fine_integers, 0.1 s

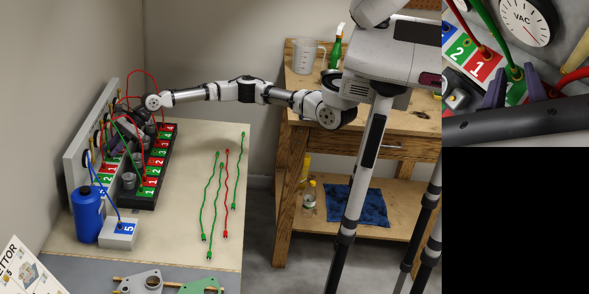R 953 233 109, 39 66 -64, 86 -50 0, 26. Base. Camera 166 1473 1087, 25 -80 -55, -94 -33 5
95317,23267,10881,-21793,-12533,-10286,2612,0,0,0

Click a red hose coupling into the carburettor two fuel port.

94828,22485,11680,-21782,-12527,-10293,2612,-1,0,-1
